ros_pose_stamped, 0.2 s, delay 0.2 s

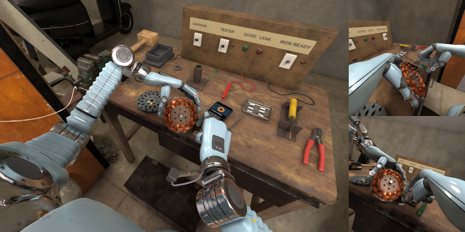R 450 120 816, 30 46 -84, 90 15 40, 0, tips 16 72 126, 17 104 128, 7 69 81, -10 63 72, -20 60 63. L 483 206 824, -44 -37 -82, -67 74 3, 108, tips 16 -21 126, 25 -155 127, 7 -150 129, -11 -147 122, -27 -149 106. Camera 155 39 1224, 56 32 -76, 50 -87 0
right_pose: {position: {x: 0.4500, y: 0.1200, z: 0.8159}, orientation: {x: -0.588, y: -0.757, z: -0.283, w: 0.025}}
right_gripper: {position: 0.0000}
right_thumb: {thumb_x: 0.0159, thumb_y: 0.0724, thumb_z: 0.1261}
right_index: {index_x: 0.0167, index_y: 0.1043, index_z: 0.1278}
right_middle: {middle_x: 0.0069, middle_y: 0.0691, middle_z: 0.0810}
right_ring: {ring_x: -0.0097, ring_y: 0.0629, ring_z: 0.0717}
right_little: {little_x: -0.0205, little_y: 0.0604, little_z: 0.0633}
left_pose: {position: {x: 0.4831, y: 0.2061, z: 0.8236}, orientation: {x: 0.346, y: -0.889, z: 0.097, w: 0.285}}
left_gripper: {position: 0.1080}
left_thumb: {thumb_x: 0.0160, thumb_y: -0.0210, thumb_z: 0.1260}
left_index: {index_x: 0.0254, index_y: -0.1547, index_z: 0.1272}
left_middle: {middle_x: 0.0068, middle_y: -0.1499, middle_z: 0.1291}
left_ring: {ring_x: -0.0113, ring_y: -0.1468, ring_z: 0.1220}
left_little: {little_x: -0.0273, little_y: -0.1492, little_z: 0.1059}

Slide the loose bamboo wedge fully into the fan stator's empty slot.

right_pose: {position: {x: 0.4549, y: 0.1253, z: 0.8162}, orientation: {x: -0.588, y: -0.757, z: -0.283, w: 0.025}}
right_thumb: {thumb_x: 0.0160, thumb_y: 0.0731, thumb_z: 0.1259}
right_index: {index_x: 0.0166, index_y: 0.1038, index_z: 0.1278}
right_middle: {middle_x: 0.0072, middle_y: 0.0695, middle_z: 0.0806}
right_ring: {ring_x: -0.0101, ring_y: 0.0633, ring_z: 0.0717}
right_little: {little_x: -0.0195, little_y: 0.0602, little_z: 0.0632}
left_pose: {position: {x: 0.4843, y: 0.2067, z: 0.8224}, orientation: {x: 0.347, y: -0.888, z: 0.096, w: 0.286}}
left_gripper: {position: 0.0998}
left_thumb: {thumb_x: 0.0156, thumb_y: -0.0348, thumb_z: 0.1291}
left_index: {index_x: 0.0234, index_y: -0.1318, index_z: 0.1330}
left_middle: {middle_x: 0.0066, middle_y: -0.1381, middle_z: 0.1311}
left_ring: {ring_x: -0.0114, ring_y: -0.1466, ring_z: 0.1221}
left_little: {little_x: -0.0272, little_y: -0.1496, little_z: 0.1062}
